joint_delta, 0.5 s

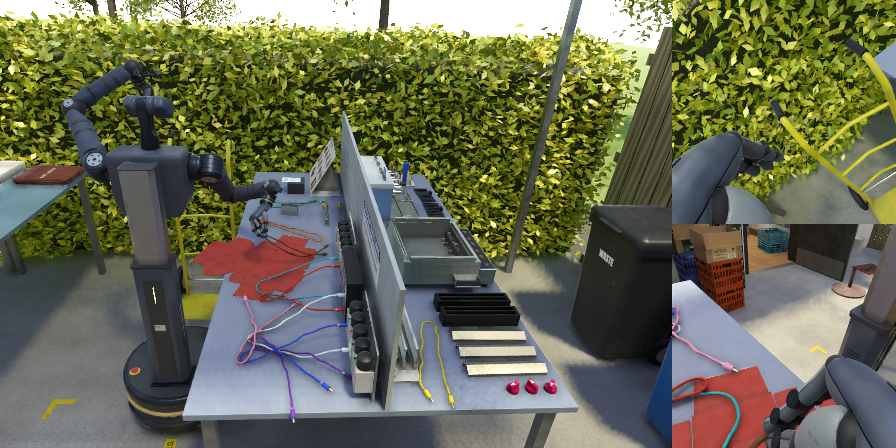R joints 48 2 99 135 -98 -93 105, -25 -448 174, -45 -27 -85, -52 85 1, 0, tips 14 39 126, 25 49 125, 7 53 126, -10 43 56, -22 42 51. L joints 129 33 -82 85 91 -99 52, 530 143 589, 0 0 -100, -100 0 0, 96, tips 15 12 123, 21 -106 124, 4 -106 125, -13 -107 122, -28 -104 102. Torso joints 759. Base. Camera -1713 -628 1081, 89 -7 -45, -6 -100 4

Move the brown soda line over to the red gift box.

R476471712501707566419500t503527489i496490496m499488493r500500500l501499501 B500500500
